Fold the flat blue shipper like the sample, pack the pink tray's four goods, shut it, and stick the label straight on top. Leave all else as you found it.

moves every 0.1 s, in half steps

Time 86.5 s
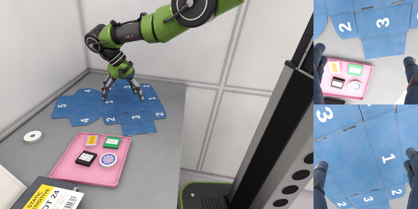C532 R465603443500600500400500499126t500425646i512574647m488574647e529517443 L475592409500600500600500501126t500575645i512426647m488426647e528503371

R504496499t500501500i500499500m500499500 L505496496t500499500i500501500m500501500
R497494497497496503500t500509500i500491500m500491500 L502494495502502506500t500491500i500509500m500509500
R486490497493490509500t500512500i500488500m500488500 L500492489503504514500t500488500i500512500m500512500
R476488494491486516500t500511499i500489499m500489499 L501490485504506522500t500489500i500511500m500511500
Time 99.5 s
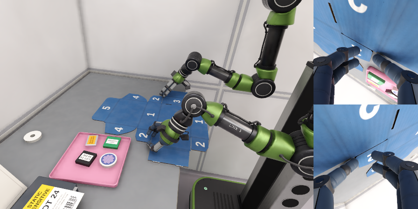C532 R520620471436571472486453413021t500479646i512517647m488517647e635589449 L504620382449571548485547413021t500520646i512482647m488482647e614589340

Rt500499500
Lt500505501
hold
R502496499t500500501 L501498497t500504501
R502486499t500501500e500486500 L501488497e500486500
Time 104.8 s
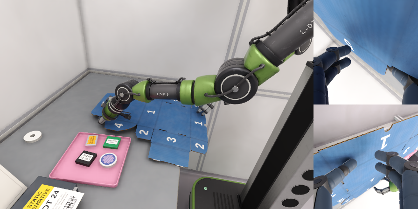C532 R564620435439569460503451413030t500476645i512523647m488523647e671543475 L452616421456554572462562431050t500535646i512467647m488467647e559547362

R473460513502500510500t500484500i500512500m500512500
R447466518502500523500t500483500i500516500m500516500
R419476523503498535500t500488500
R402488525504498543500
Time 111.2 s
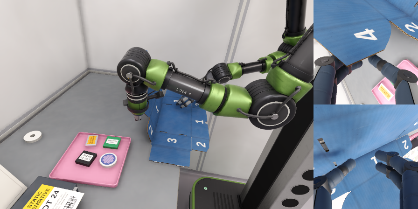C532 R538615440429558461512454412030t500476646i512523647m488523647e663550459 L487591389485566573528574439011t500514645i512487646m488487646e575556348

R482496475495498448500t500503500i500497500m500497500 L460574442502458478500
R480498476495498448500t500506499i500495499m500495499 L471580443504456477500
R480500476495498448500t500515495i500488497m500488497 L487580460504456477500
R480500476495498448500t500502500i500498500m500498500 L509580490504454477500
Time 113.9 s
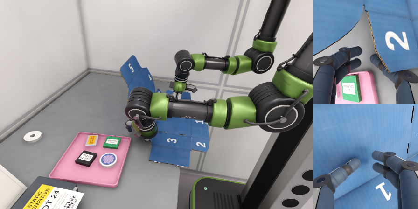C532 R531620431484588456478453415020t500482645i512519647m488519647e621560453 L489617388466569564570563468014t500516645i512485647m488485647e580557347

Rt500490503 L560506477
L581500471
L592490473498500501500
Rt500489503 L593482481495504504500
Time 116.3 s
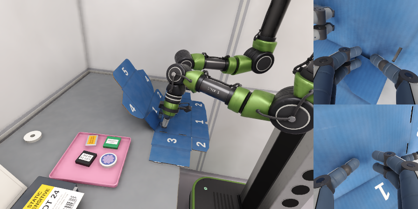C532 R530619431484588456478453415021t500480645i512519647m488519647e621560453 L516618409484588544492543410014t500516645i512485647m488485647e596559349

Rt500486502 Lm500498501
L508492486504492499500
Rt500486503 L522478462509478496500m500498500
Rt500486503 L528470435515466494500
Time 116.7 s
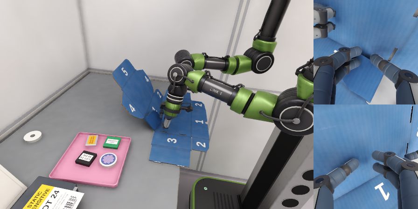C532 R530619431484588455478453415021t500480645i512519647m488519647e621560453 L518616406482587545499546411015t500516645i512485647m488484647e598560348

L526468419519458493500
L510476410519460493500
Rt500486503 L487484402519464495500m500501500
L487482406519466495500t500508500i500492500m500493500
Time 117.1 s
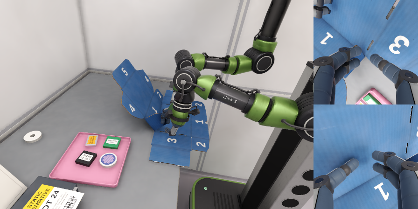C532 R530619431483588455478453415022t500480645i512519647m488519647e621560453 L519612391475583550519555419015t500516645i512485647m488484647e607560342

L508470422519466493500
L545460446518462491500m500494500
Rt500486504 L578454469518458491500
L600462493516456492500
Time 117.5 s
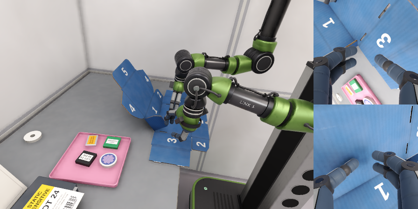C532 R530619431484588456478453415022t500480645i512519647m488519647e621560453 L525606382467579552538562431030t500524645i512477647m488477647e616559340

L612478512515454494500
L615494524513452495500
L615504530513452495500
L614508535513452495500
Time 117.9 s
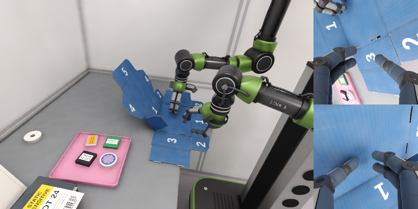C532 R530619431483588456478453415022t500480646i512519647m488519647e621560453 L543604386456576547556565449030t500524645i512477647m488477647e632554329

L613512537514454497500
L611522543514458497500
Rt500487503 L606538551512464498500
L596556559510470498500
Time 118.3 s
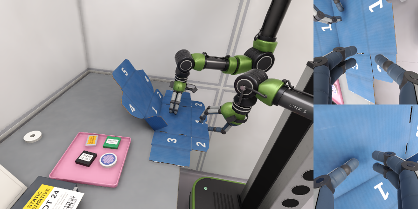C532 R530619431483588456478453415022t500479646i512519647m488519647e621560453 L561608393446574541567567467030t500524645i512477647m488477647e632548309

L581568565508478499500
L557574564506484500500
Rt500487502 L528576556
L496564545
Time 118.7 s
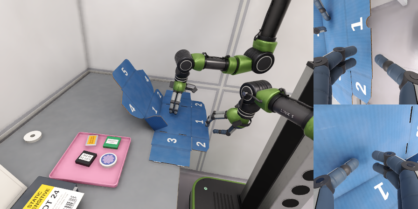C532 R530619431484588456478453415022t500480646i512519647m488519647e621560453 L569620402442572538569568476030t500524645i512477647m488477647e616550305

L466542535
L455506528
Rt500487503 L460470518
L468442510
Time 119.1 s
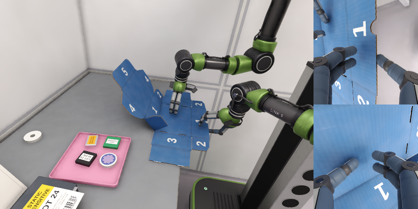C532 R530619431483588456478453415022t500480645i512519647m488519647e621560453 L563621406443573538570568476032t500525646i512477647m488477647e617553312

L469426508
L461422509
R505510502t500488503 L449426511t500495499
L437436514t500493499
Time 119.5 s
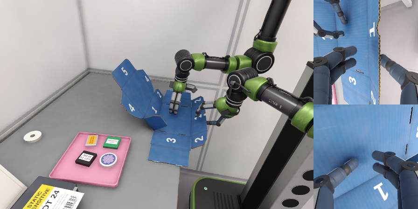C532 R530619431483588456478453415022t500479646i512519647m488519647e621560453 L557609407443573538570567476035t500529646i512477647m488477647e619554315

L425452516t500492499
L417470517t500491499
L412488517t500492498
L416506516t500493498
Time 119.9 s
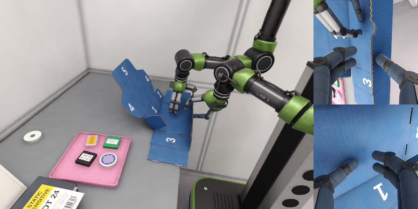C532 R530619431483588456478453415023t500479646i512519647m488519647e621560453 L545605410443573538570567475031t500525646i512477647m488477647e618557324

L428520513
Rt500489503 L446522510
L468516506t500495499
L496502501
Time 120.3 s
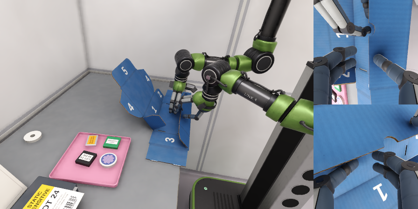C532 R530619431483588456478453415022t500479646i512519647m488519647e621560453 L536608411443573538570567476027t500521645i512477647m488477647e615558331

Rt500489502 L529482493
L558474484t500499500
L579478478
L589490470497504503500i500501500m500501500
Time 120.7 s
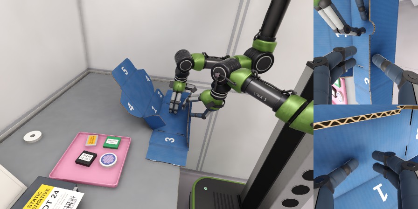C532 R530619431483588456478453415022t500480645i512519647m488519647e621560453 L545604409443573538570568476026t500520645i512477647m488477647e618557326

Rt500489503 L590498461492510507500t500496499i500505498m500505498
L586500451485518512500
Rt500490503 L581502443481524516500t500496499i500505499m500505499
L567506440478530519500t500497500i500504500m500504500
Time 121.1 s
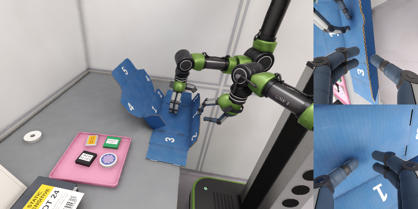C532 R530619431483588456478453414022t500479646i512519647m488519647e621560453 L559605401442572538562570464017t500516644i512482645m488482645e621552312

L547512439474532521500t500501502i500500502m500500502
Rt500490502 L528520440474532521500t500501502i500502501m500502501
L515526440471532520500t500495499i500505499m500505499
L507530441471532520500t500483493i500514495m500514495
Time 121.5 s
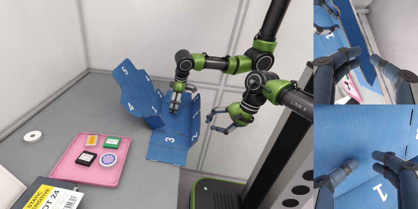C532 R530619431483588456478453414022t500479646i512519647m488519647e621560453 L564607392440571538548569446014t500515645i512484646m488484646e620548301

L502530444471532520500t500497499i500502499m500502499
Rt500491502 L494532446471532520500t500506503i500497502m500497502
L487536449471532520500t500510504
L477540453471532520500
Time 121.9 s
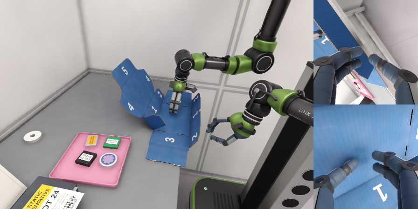C532 R530619431483588456478453414022t500479645i512519647m488519647e621560453 L563613382440570538526562426012t500515645i512486646m488486646e620545296

L468542457472532522500
L463542461472532522500
Rt500491503 L461544461472532522500
L468536467477526518500
